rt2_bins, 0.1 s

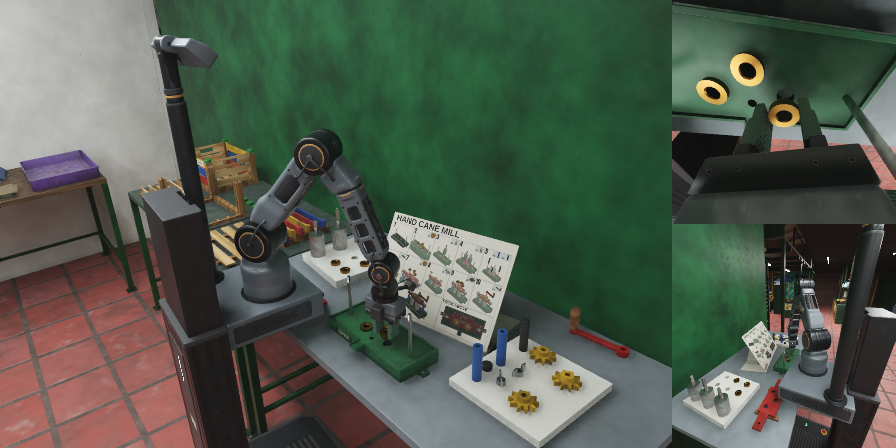R 273 -274 80, -1 1 -100, 36 -93 -1, 35. Base. Camera -403 -1252 918, 45 80 -40, 85 -51 -7

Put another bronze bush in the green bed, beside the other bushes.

0 128 128 127 128 128 128 188 128 128 128
